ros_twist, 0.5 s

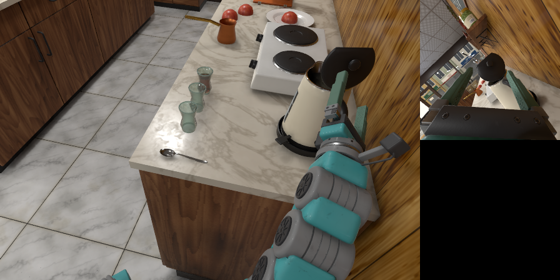R -60 -611 1184, 55 -82 14, -51 -47 -72, 80. Camera -268 -149 1489, 57 -38 -72, -52 -85 4

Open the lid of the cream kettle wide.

finished: true
